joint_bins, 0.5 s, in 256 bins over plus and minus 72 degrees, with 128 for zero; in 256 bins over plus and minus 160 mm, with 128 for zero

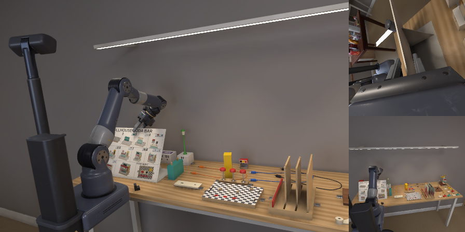R joints 5 43 65 34 103 -86, 504 84 248, -42 58 -70, 86 -1 -51, 35. Torso joints 592. Base. Camera -823 -947 618, 86 49 -18, 48 -87 -10

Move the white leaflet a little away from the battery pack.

128 128 128 128 128 128 54 128 128 128 128
